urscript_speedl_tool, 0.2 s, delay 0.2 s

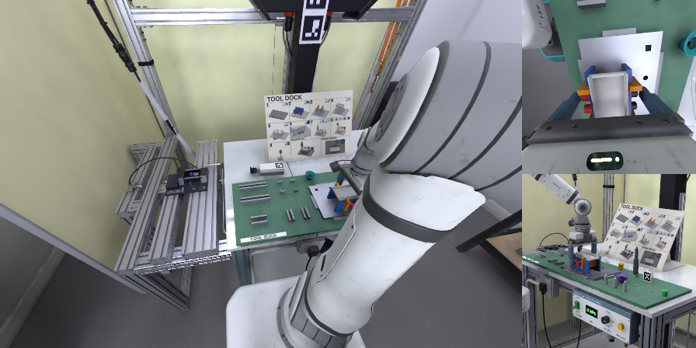R 304 493 401, 0 100 0, -17 0 99, 110. Camera 562, 0 69 72, 100 0 0

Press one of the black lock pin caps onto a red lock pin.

speedl(in_tool([-0.001, 0.002, 0.000, 0.00, 0.00, 0.00]), a=5)
rq_move(58)
